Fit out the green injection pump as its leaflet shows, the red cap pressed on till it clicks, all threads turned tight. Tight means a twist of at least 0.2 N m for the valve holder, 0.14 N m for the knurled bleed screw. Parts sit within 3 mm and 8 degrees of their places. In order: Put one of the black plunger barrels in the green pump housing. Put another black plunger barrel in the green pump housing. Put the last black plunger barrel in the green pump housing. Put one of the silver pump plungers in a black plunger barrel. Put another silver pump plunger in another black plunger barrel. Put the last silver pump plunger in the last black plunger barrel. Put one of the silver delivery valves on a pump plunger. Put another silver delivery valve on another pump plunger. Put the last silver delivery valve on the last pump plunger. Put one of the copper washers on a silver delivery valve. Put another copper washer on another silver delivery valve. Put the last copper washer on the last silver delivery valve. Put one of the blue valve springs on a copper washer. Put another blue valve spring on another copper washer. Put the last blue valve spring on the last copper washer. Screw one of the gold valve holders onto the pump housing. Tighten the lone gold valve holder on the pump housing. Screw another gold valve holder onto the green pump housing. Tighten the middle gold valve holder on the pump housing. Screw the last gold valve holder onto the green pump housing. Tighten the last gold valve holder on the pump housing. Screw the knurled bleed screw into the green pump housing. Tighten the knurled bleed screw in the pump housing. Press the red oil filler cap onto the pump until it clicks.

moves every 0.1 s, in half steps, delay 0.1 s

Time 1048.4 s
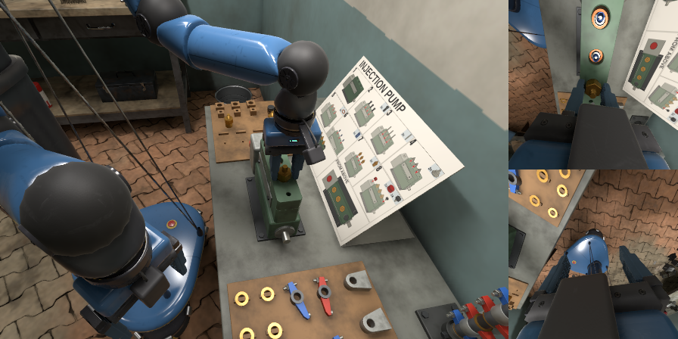C548 R466604281500600500445500417094e402568323 L518605342500600500600500509027e456548392

L499498502500506500500
L499498502500534500500
L499498502500568500500
L500498500500592500500
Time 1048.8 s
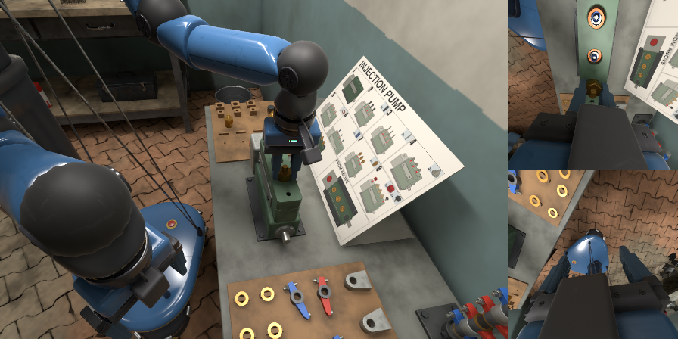C548 R466605280500600500445500417094e402568323 L518605342500600500600500490027e456548392

L500498500500604500500
L500498500500608500500
L500498500500610500500
L500498500500610500500
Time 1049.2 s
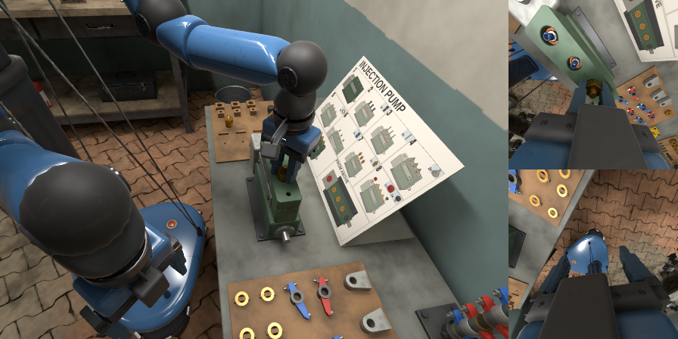C548 R466604281500600500445500417094e402568323 L518605342500600500555500416027e456548392

L500498500500610500500
L500498500500610500500
L500498500500610500500
L500498500500610500500
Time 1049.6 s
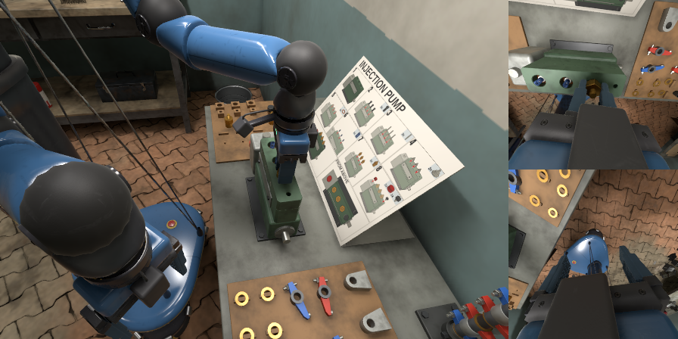C548 R466604281500600500445500417094e402568323 L518605342500600500485500401027e456548392

L500498500500610500500
L500498500500610500500
L500498500500610500500
L501498498500612500500
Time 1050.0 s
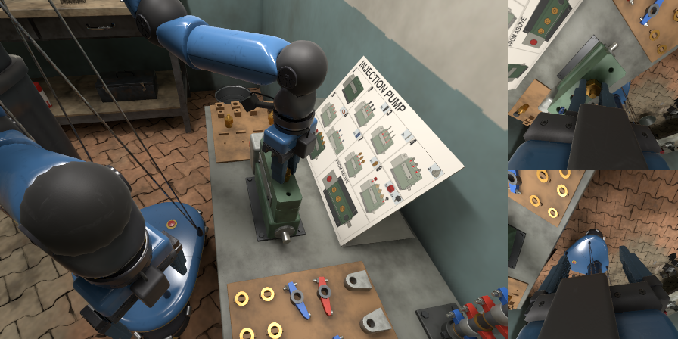C548 R466604281500600500445500417094e402568323 L518605342500600500417500445027e456549393

L501498498500612500500
L501498498500610500500
L499498497500610500500
L498498499500610500500
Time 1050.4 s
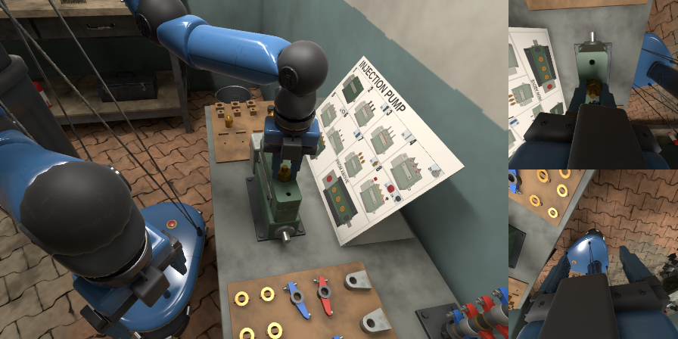C548 R466604281500600500445500417094e402568323 L518605342500600500403500525027e456548392

L498498499500610500500
L498498499500610500500
L498498499500610500500
L498498499500610500500
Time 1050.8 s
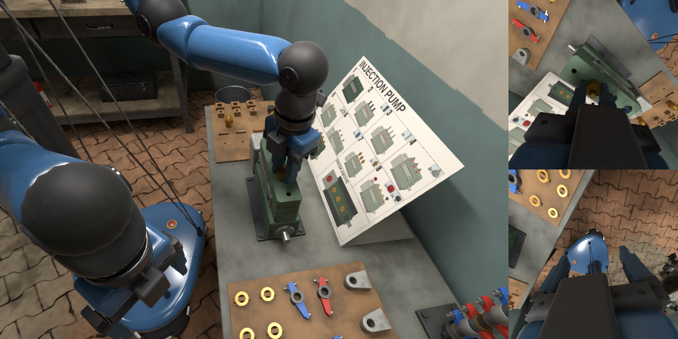C548 R466604281500600500445500417094e402568323 L518605342500600500463500593027e456548392

L498498499500608500500
L498498499500600500500
L498498499500584500500
L498498499500548500500
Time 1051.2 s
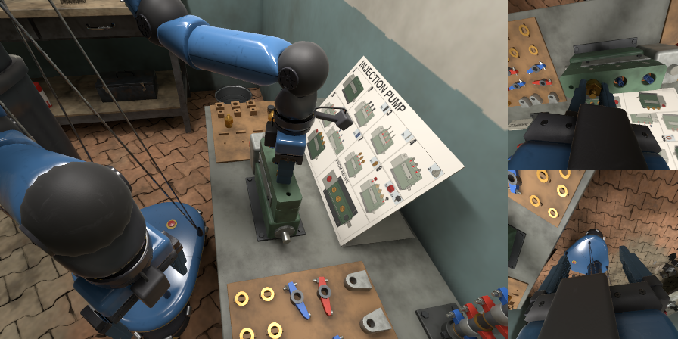C548 R466604281500600500445500417094e402568323 L518605342500600500536500593027e456548392

L498498499500516500500
hold
hold
L498498499500500500510
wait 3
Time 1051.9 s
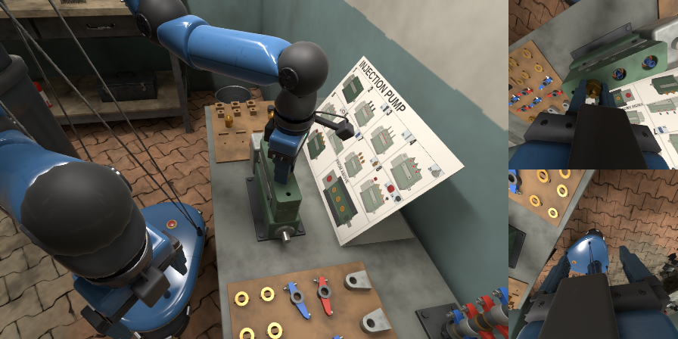C548 R466604281500600500445500417094e402568323 L518605342500600500543500590027e456548392

hold
hold
L499500502500480500500
L501500503500448500500
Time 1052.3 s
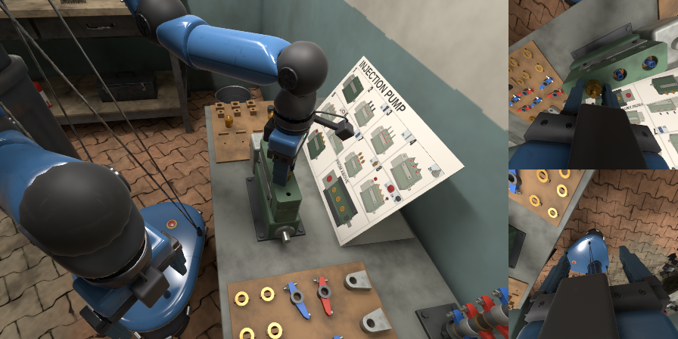C548 R466604281500600500445500417094e402568323 L518605342500600500537500593037e456548392

L502500501500420500500
L500500500500400500500
L498500499500392500500
L498500499500390500500
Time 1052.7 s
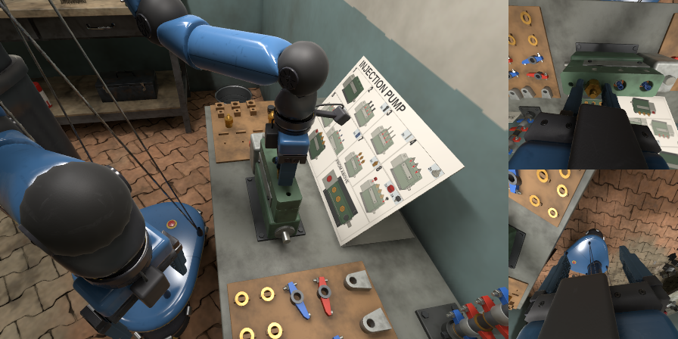C548 R466604281500600500445500417094e402568323 L518605342500600500478500598037e456548392

L500498500500390500500
L500498500500390500500
L500500500500390500500
L499500502500390500500
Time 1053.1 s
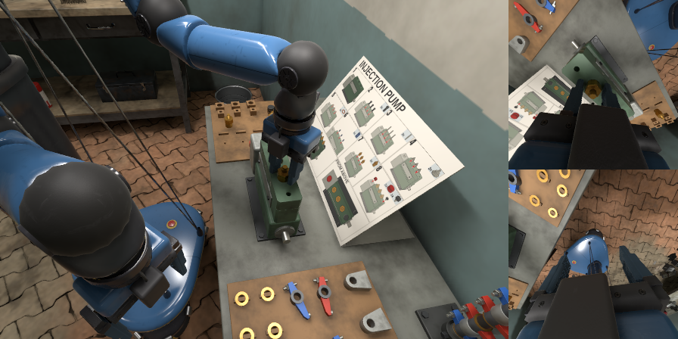C548 R466604281500600500445500417094e402568323 L518605342500600500413500549037e456548392

L499500502500390500500
L500500500500390500500
L500500500500390500500
L500498500500390500500
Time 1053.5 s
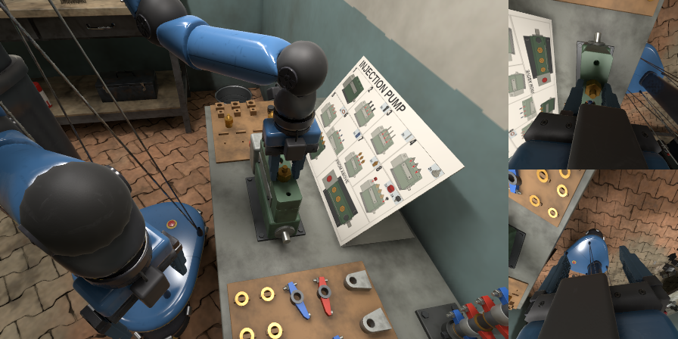C548 R466604281500600500445500417094e402568323 L518605342500600500405500468037e456548392

L500498500500390500500
L500500500500390500500
L500500500500390500500
L500500500500390500500
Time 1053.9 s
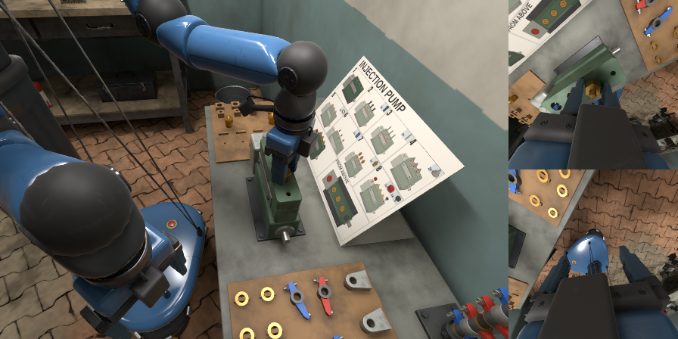C548 R466604281500600500445500417094e402568323 L518605342500600500461500408037e456548392

L498498499500390500500
L498498499500390500500
L500500500500390500500
L499500502498390499500
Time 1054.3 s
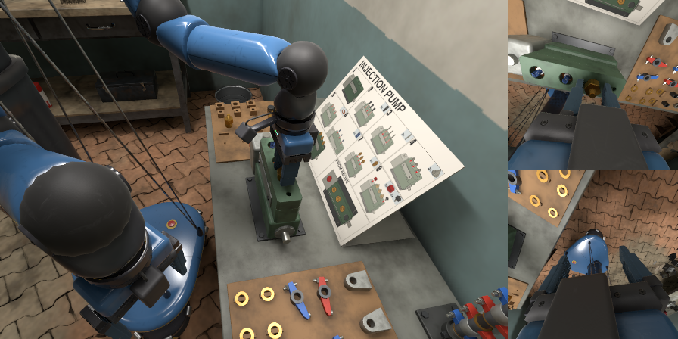C548 R466604281500600500445500417094e402568323 L518605342500600501542501409037e456548392

L499500502498390499500
L500500500500390500500
L500500500500396500500
L500498500500408500500
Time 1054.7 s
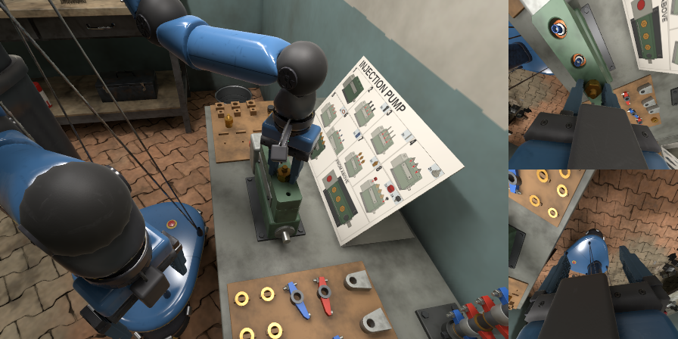C548 R466604281500600500445500417094e402568323 L518605342500600500595500470037e456548392

L500498500500434500500
L500500500500470500500
hold
hold
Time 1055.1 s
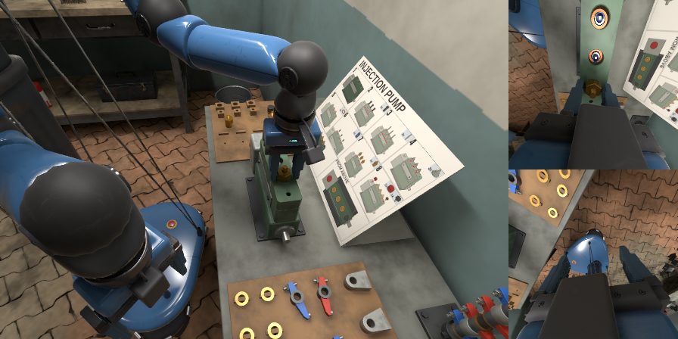C548 R466604281500600500445500417094e402568323 L518605342500600500600500509037e456548392

L500498500500500500482
hold
hold
hold
hold
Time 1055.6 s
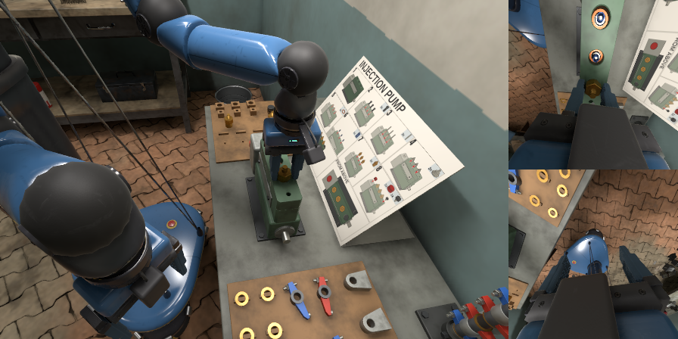C548 R466604281500600500445500417094e402568323 L518605342500600500600500509027e456548392

hold
L500500500500520500500
L500500500500552500500
L500500500500580500500
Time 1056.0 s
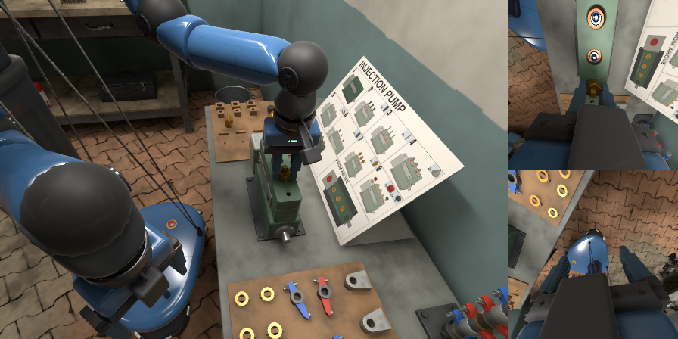C548 R466604281500600500445500417094e402568323 L518605342500600500600500490027e456548392

L500500500500600500500
L500500500500608500500
L500500500500610500500
L500500500500610500500
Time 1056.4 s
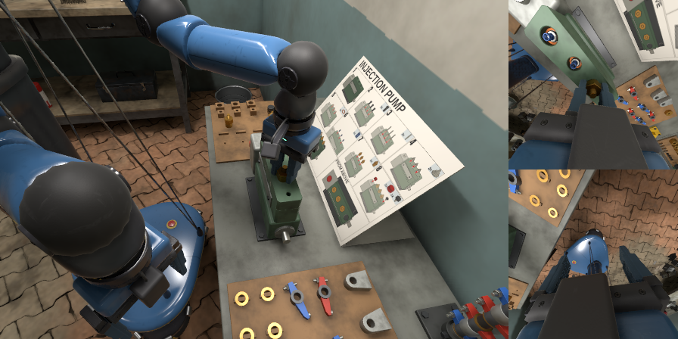C548 R466604281500600500445500417094e402568323 L518605342500600500563500423027e456548392

L500500500500610500500
L500500500500610500500
L500500500500610500500
L500500500500610500500
